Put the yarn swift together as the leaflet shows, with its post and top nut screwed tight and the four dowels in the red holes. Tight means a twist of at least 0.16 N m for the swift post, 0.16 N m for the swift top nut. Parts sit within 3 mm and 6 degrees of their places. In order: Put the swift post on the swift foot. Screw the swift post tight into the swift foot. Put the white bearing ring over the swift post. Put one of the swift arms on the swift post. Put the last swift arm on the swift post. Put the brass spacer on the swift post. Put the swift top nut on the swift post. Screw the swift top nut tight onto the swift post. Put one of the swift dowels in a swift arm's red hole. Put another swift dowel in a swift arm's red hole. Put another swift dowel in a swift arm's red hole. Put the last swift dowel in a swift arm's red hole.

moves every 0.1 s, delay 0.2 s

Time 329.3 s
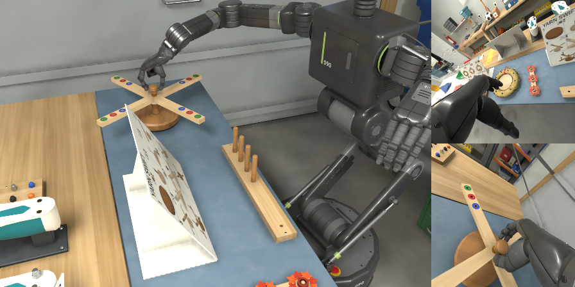C535 R442677587500600501400500500039t515519624i524572626m506573625r490541557l478541552e516627649 L591619410500600500570500572096t515512623i521394624m504394625r487393622l472396602e673615431

R499499501499458500500l501498503e502497503
R499499501499459500500r500500504
R499498501499458500500t500505500i500494500m500495500r500500502l500501503
R499500500499457500500l500501502
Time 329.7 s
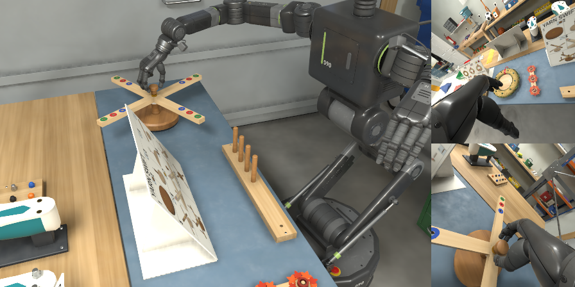C535 R442677587500600501421501439038t515520625i524573626m506573625r490540564l479538557e519626654 L591619411500600500570500572096t515512623i521394624m504394625r487393622l472396602e673615430

R499500500499457500500t500505500i499494500m500495500
R500500499500459500500t499500500i499494500m500499500
R500499499500463500500t500503499i499498499m500499499
R500499500500487500500t500508498i500497499m500497499r500500499l500500499
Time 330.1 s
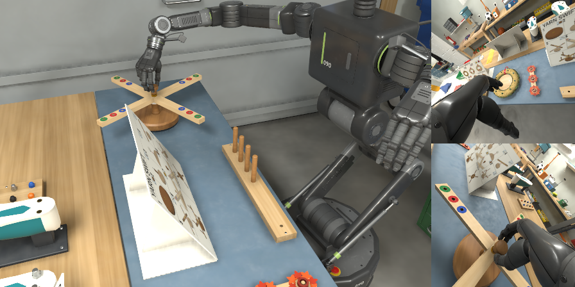C535 R442677588500600500469500405031t515523625i524568626m506569625r490540566l479539560e514629647 L591619411500600500570500572096t515512623i521394624m504394625r487393622l472396602e673615430

R500500500501514500500t500515497i500496499m500495499r500500497l500500497
R501499501501534500500t500516497i500495499m500495499l501500497e517493530
R501499501500543500500r500500497
R501499500500545500500t502514497r500500497l501501498
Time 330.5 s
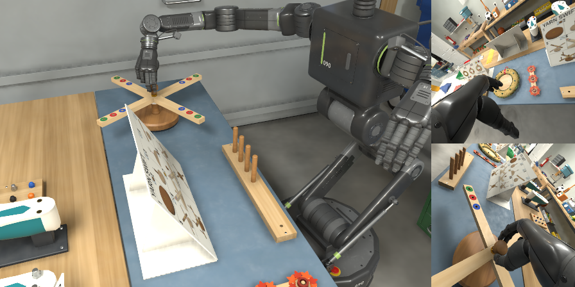C535 R442677587500600500489500401029t515523624i524567625m507568625r490540565l479539558e511630642 L591620410500600500570500572096t515512623i521394624m504394625r487393622l472396602e673615430

R500499499500543500500t503513497i499494498m499494498l500500498
R500499499500542501500r500500497l500500498
R501500499500542500500r500500497l500500498
R501499500500543500500
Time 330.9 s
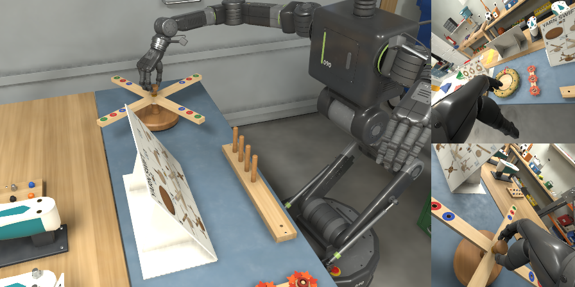C535 R442677587501600500434501425028t513524624i524567625m506568625r490540561l479540555e518626652 L591619411500600500570500572096t515512623i521394624m504394625r487393622l472396602e673615431

R500499499501544500500m500493498r500501498l500501498
R500499499501549500500
R500499500501555500500
R500499500501558500500t504512498r499501499l500501499
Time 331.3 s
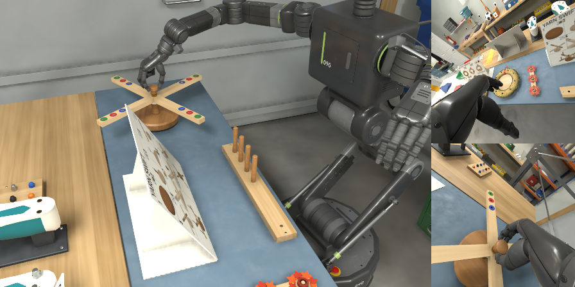C535 R442677587500600500403500476028t514525624i524567625m506569625r491540558l479540553e518626652 L591619411500600500570500572096t515512623i521394624m504394625r487393622l472396602e673615431

R500499500501558500500e475506456
R500500500501558500500
R500500500501558499500t503512497r500501499l500501499
R501500500501550499500
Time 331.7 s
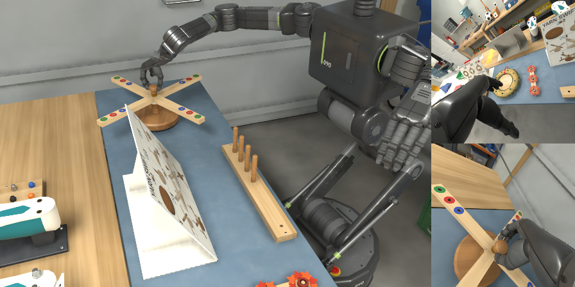C535 R441677588500600499415501553028t515524625i524567625m506568625r490541557l478541551e510629639 L591619411500600500570500572096t515512623i521394624m504394625r487393622l472396602e673615430

R501500500501539499500
R501499500501524499500e494499476
hold
hold
